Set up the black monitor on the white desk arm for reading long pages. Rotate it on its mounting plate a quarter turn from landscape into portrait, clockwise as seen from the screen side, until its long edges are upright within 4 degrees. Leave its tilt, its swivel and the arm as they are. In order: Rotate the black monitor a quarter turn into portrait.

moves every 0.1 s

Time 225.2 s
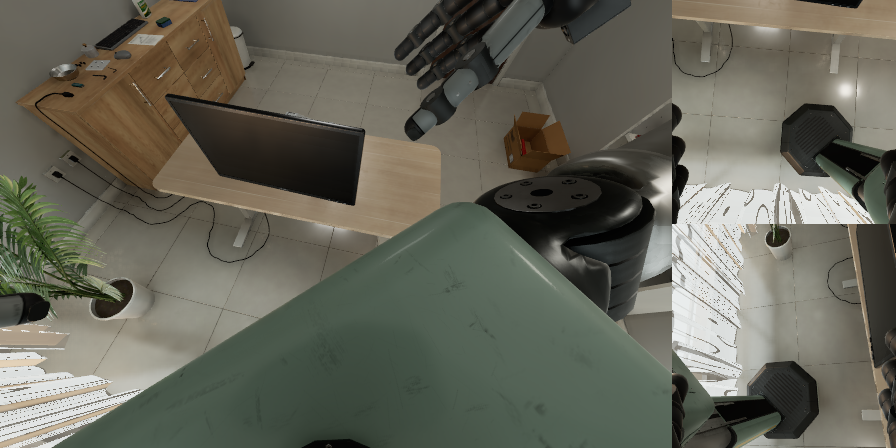C562 R519534312437578497520519596126t500425645i523574647m500574647r477574647e621531313 L431535263510591540598499478126t500576645i523426647m500426647r477426647e398495160

R500499499 L500500499
R499499502497503499500t500503500i500496500m500496500r500496500
R498500506493507498500t500507500i500493500m500493500r500493500
R496500510488511497500t500510500i500490500m500490500r500490500
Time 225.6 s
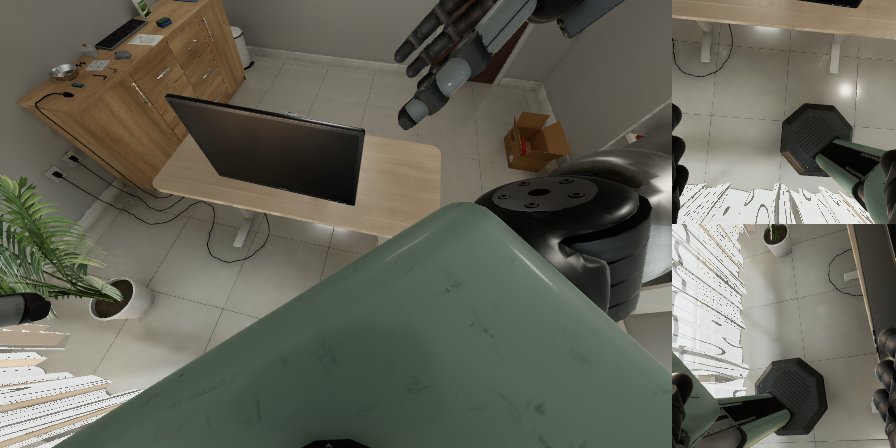C562 R518534314438579496527526593121t500430646i523568647m500568647r477568647e621529312 L431535263510591540598499478126t500576645i523426647m500426647r477426647e398494160

R495500515484515496500t500510500i500490500m500490500r500490500
R494501519480519496500t500509499i500490499m500490499r500490499
R494501522478522495500t500507499i500490499m500490499r500490499
R495503523478524494500t500506500i500490500m500490500r500490500 L500499499
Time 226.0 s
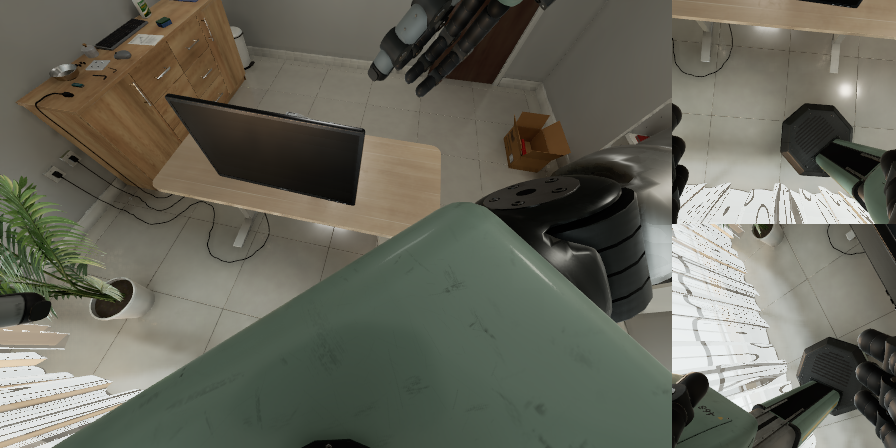C562 R516535323442581489554548569097t500440645i523555646m500555646r477555646e620521308 L431535263510591540598499478126t500576645i523426647m500426647r477426647e398494160

R496504523479525494500t500506500i500489500m500489500r500489500
R496506521480527495500t500508500i500489500m500489500r500489500
R496507520481528494500t500509500i500488500m500488500r500488500
R496509519483528494500t500509500i500488500m500488500r500488500
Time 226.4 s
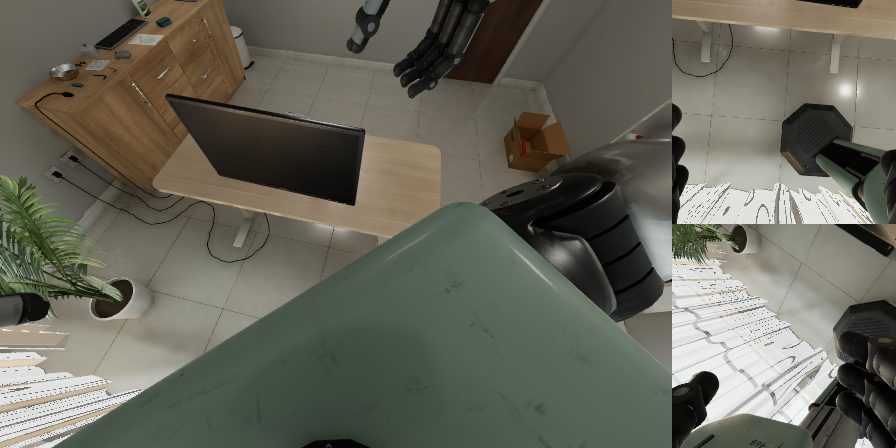C562 R514538332445583487579556526076t500447645i523542647m500542647r477542647e617513308 L431535263510591540598499478126t500576645i523426647m500426647r477426647e398494160

R496511518484529494500t500509500i500489500m500489500r500489500
R496513516484530494500t500510500i500495500m500495500r500495500
R496513515485530494500t500510500i500496500m500496500r500496500
R496514514485530495500t500510500
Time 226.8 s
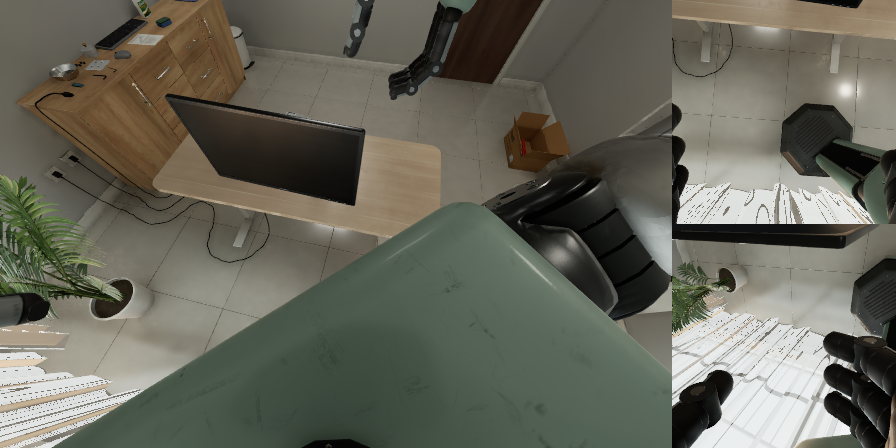C562 R512543339448585490585550482060t500456645i523534647m500534647r477534647e614510310 L431535263510591540598499478126t500576645i523426647m500426647r477426647e398494160

R497515513485530495500t500510500
R497515512486530495500t500504499i500496500m500496500r500496500
R497516512486530495500t500513498i500492499m500492499r500492499
R497516510486530496500t500502500i500499500m500499500r500499500
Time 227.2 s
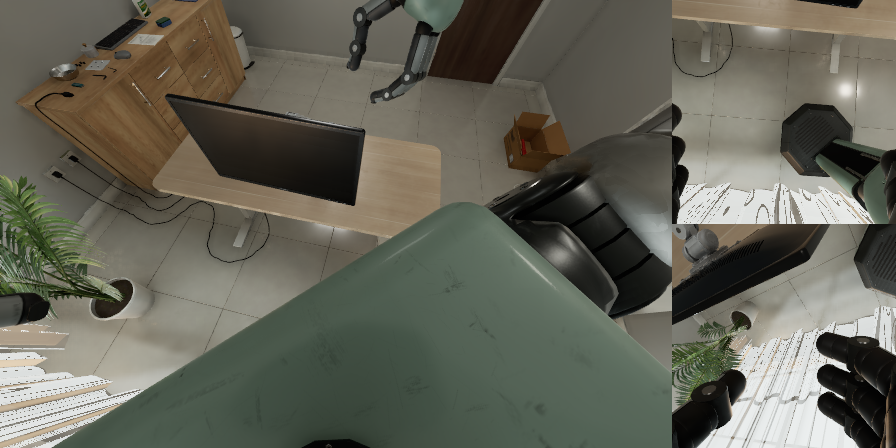C562 R511550345451587494569534436047t500465645i523530646m500530646r477530646e611508313 L431535263510591540598499478126t500576645i523426647m500426647r477426647e398494160

R497517509487531496500t500501500i500502500m500502500r500502500
R497518508488531496500
R498518507488532497500
R498518506489532497500
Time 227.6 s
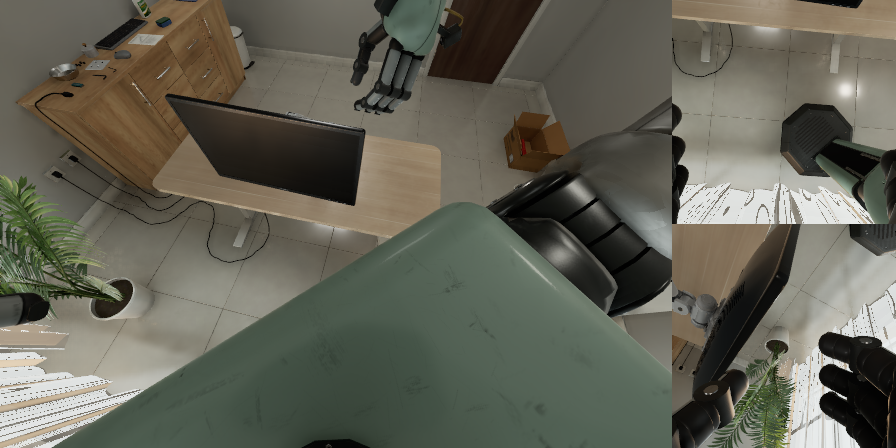C562 R509559350455589499527513405047t500467645i523531646m500531646r477531646e609508316 L431535263510591539598499478126t500576645i523426647m500426647r477426647e398494160

R497519505490532497500
R497519503492530498500e496503508
R498517501495527499500e498505507
R499513500497522500500e499501503
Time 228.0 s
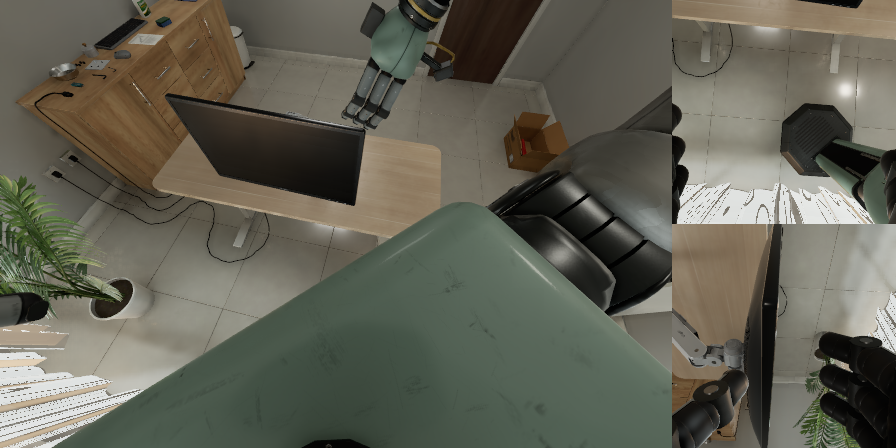C562 R508568352460591508485502401047t500467645i523532646m500532646r477532646e608508319 L431534263510591539598499478126t500576645i523426647m500426647r477426647e398494160

R499509499498516500500e499498501
R500506499499509500500
R500502499500504500500
hold
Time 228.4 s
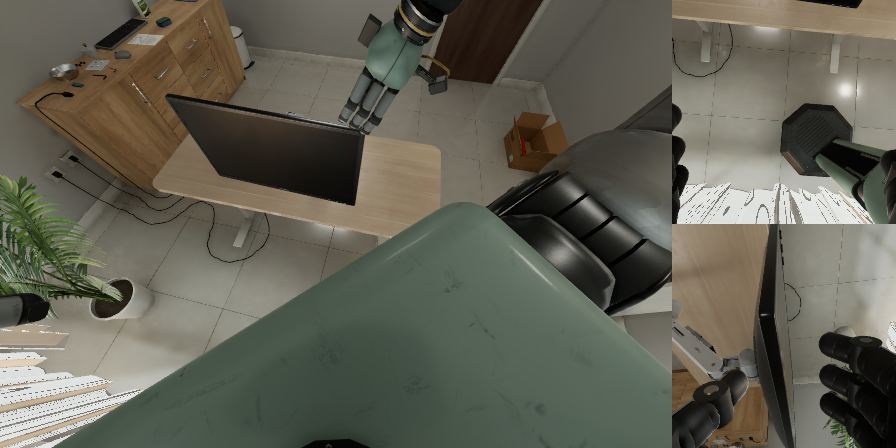C562 R508570353461591512473501404047t500467645i523532646m500532646r477532646e607508319 L431535263510591540598499478126t500576645i523426647m500426647r477426647e398495160

hold
hold
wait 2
R501499497
hold
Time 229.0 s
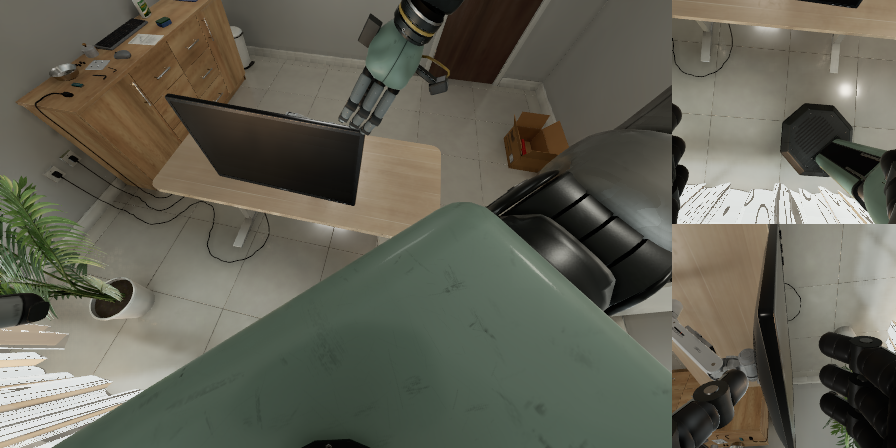C562 R508570352461591512473501404047t500467645i523532646m500532646r477532646e607508319 L431535263510591539598499478126t500576645i523426647m500426647r477426647e398495160

R500499497
R500499498
hold
R501500500
